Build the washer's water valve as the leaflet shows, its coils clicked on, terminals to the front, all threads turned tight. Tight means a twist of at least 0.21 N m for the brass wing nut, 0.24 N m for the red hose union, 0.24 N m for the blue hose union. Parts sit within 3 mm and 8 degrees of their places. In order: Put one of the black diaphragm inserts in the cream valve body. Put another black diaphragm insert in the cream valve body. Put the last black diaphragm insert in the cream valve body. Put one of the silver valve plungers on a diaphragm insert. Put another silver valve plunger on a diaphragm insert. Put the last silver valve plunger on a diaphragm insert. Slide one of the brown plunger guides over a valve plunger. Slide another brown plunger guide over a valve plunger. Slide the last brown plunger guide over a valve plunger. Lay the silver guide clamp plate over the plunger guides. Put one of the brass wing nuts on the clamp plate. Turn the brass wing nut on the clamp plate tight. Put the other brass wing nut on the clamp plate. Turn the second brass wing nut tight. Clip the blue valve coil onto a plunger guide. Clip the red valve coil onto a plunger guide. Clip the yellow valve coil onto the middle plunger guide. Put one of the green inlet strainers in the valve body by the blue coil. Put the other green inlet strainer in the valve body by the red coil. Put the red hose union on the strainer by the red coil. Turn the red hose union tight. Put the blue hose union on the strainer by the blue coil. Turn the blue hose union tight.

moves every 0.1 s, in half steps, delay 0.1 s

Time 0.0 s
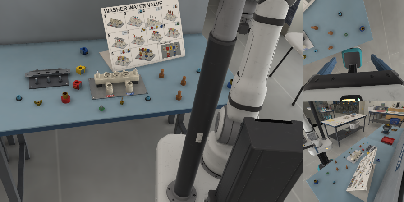C541 R598656520500600500600500499110e581562436

hold
B503500503
B510500512
B519500526
R498502504 B528501541
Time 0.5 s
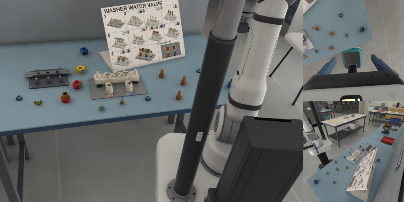C541 R597656523500600500600500500110e581562437

B536502556
R498500501 B543503567
B547504577
R497502502 B549505583
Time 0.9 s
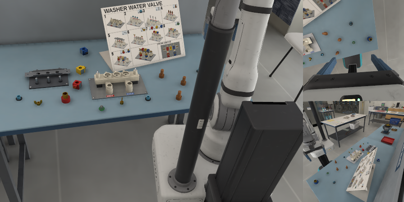C541 R579656542500600500599500512110e575562456

B549506585
B547508577
B541509566
B533510552
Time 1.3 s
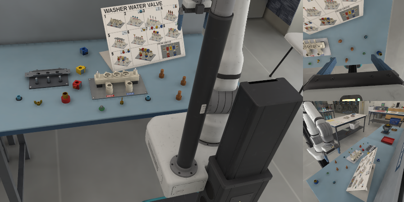C541 R554656558500600499595500530110e567562470

B524512531
R502498499 B513514511
hold
R507496496
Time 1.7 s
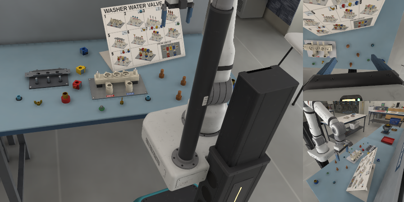C541 R541656565500600499592500539110e560562481

hold
hold
hold
hold
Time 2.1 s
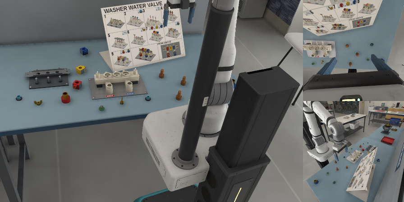C541 R542656565500600500592500538110e561562480

hold
hold
R513512502500500500460 B500500500
R529530506500502500460
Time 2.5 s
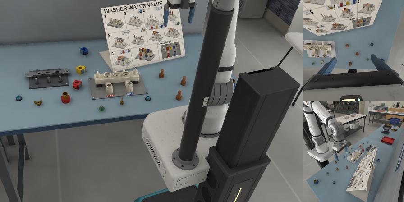C541 R543657564500600500592500538110e561562480

R556558511500504500460
R574582518500504500460
R588602521500506500460
R591608519500506500460
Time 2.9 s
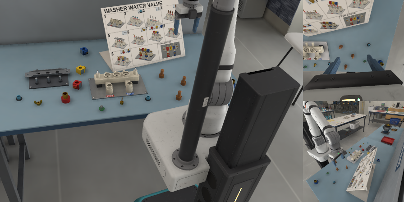C541 R555670567500600499593500536079e562563485

R589616518502508499460
R584620519502508499466
R573618516502506499500
R559612513502506499500
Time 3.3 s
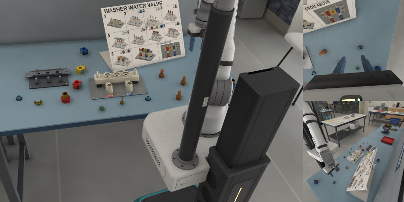C541 R573694571499600499595501531043e567569501

R537590508502506499500
R519562505502506499500
R508536502
R503520501
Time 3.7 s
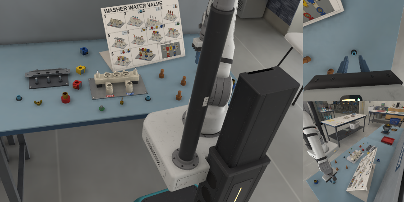C541 R580711572500600500596500527032e573578516

R500508500500502500500
hold
R500500500
hold
hold
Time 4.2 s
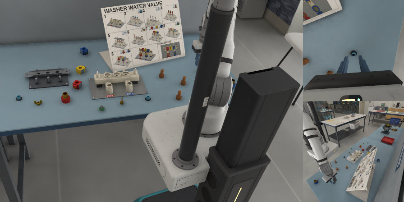C541 R580713572500600500597500526032e573579517

hold
R500512500
R501524502
R501534502
R501536502
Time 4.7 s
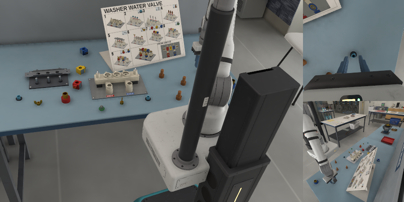C541 R580716573500600500597500526032e573580518

R499528498
R500516500
hold
R500502500
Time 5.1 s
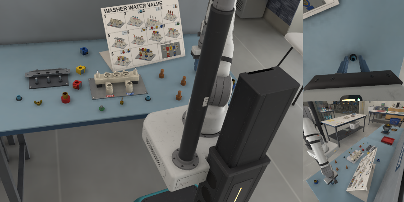C541 R580721573500600500597500526032e573584522

R500500500500500500468
hold
hold
hold
hold
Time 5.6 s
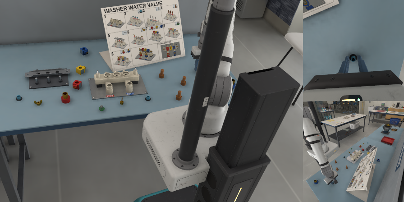C541 R580721573500600500597500526017e573584522

hold
hold
hold
R500494500
R497486499
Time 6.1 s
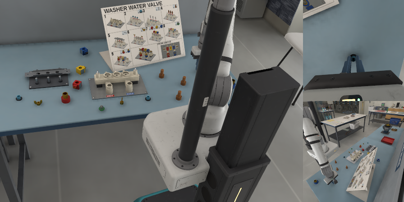C541 R580721573500600500597500526013e573584522

R484474493
R467466488
R436454476
R408446465
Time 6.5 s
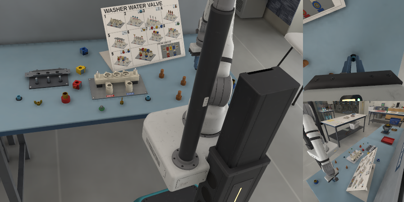C541 R575715571500600500597500526013e571581519

R387444457
R379448455
R376452454
R373454453
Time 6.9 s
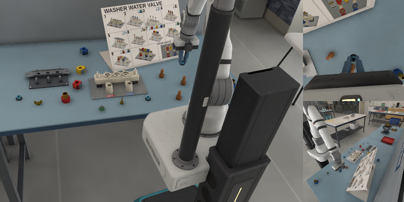C541 R549703561501600500597499526013e558571504

R372460452
R372464452
R370472453
R369478454
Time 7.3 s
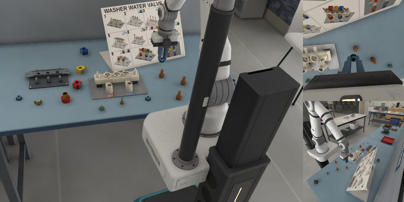C541 R522695552501600500597499526013e548568494

R368490452
R370504453
R388526458
R410544468
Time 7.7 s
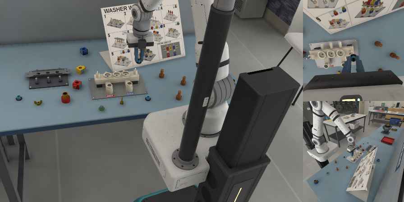C541 R499695543501600500597499526013e540569491

R445550482
R471544492
R492530498
R499518498
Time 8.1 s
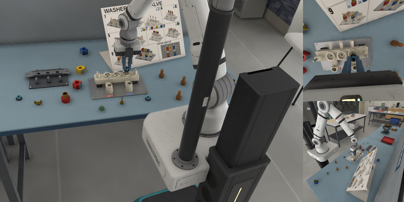C541 R489704540500600500597500526013e530574495

R500508500
hold
hold
R500500500
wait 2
R498502501
R498504504
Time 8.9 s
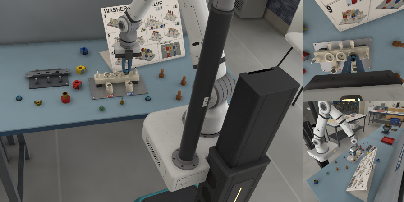C541 R489706540500600500597500526013e529575496

R498510504
R498512501
R500514500
R500512500
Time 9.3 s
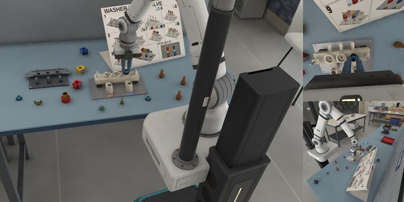C541 R488708540500600500597500526013e528576497

R500508500
R500504500
hold
hold
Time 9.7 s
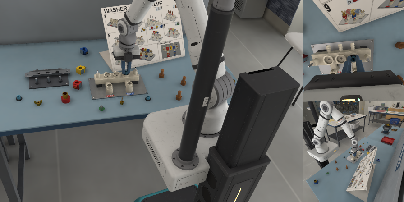C541 R488710540500600500597500526013e527577498

hold
R500500500500498500510
hold
R500500500500500500500
hold
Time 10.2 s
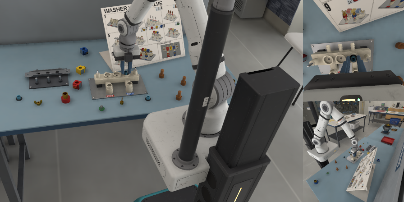C541 R488710540500600500596500527023e527577498

R500494500
R502482499
R504470495
R510460489
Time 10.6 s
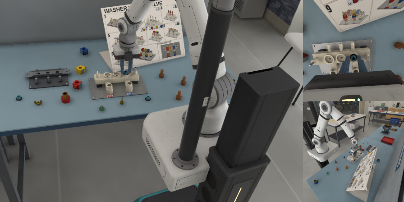C541 R488707540500600500596500526023e527576497

R526462473497500499508
R548474452495500499500
R569498429493500497500
R583522414493500497500
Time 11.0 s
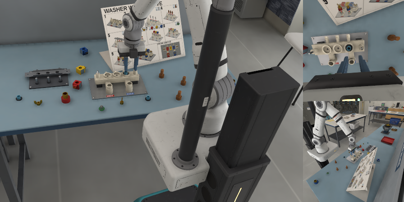C541 R497702531501600497596500527031e536569489

R585540413493500497500
R578550420493500497500
R558550438493500497500
R537540461492500498500
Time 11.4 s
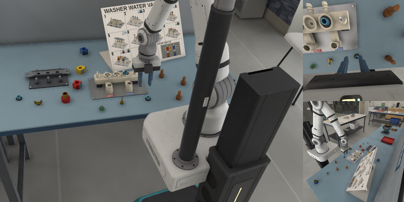C541 R512711515502600493596500526031e538568488

R520528479
R511516491497500499500
R504510495
hold
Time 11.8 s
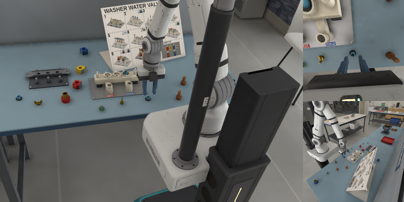C541 R515715512503599490596500527031e536570491

hold
hold
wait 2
R498508501
R496516500
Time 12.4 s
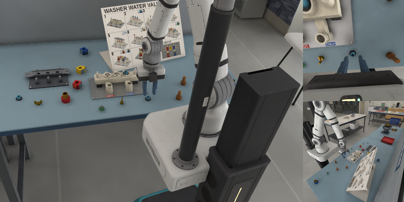C541 R515715512503599490596500527031e536570491

R496522500
R497522499
R500518500
R502510499
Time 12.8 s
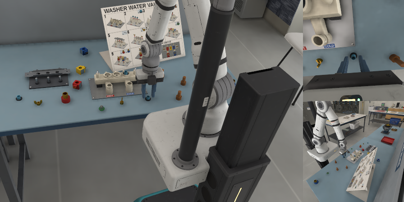C541 R514720512503599490596500526031e532573494

R500504500
hold
hold
R500500500500500500468
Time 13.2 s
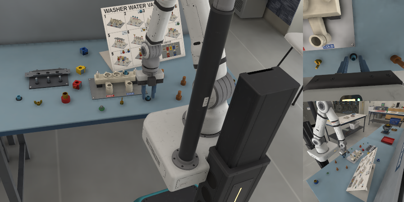C541 R514721512503599490596500527031e531574496

hold
hold
hold
hold
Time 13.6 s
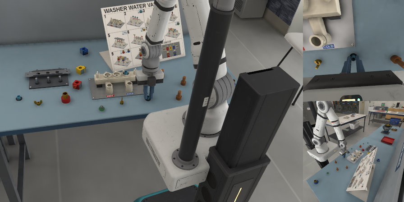C541 R514721512503599490596500527014e531574496

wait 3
R500494500
R500484500
R495468503
R483454510
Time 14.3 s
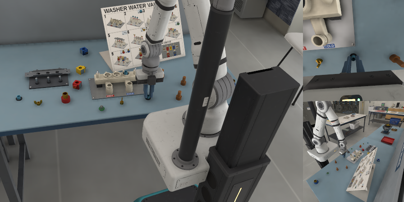C541 R514719512503599490596500526014e532573494

R455438530
R425432550
R402438567
R392456576498500501500
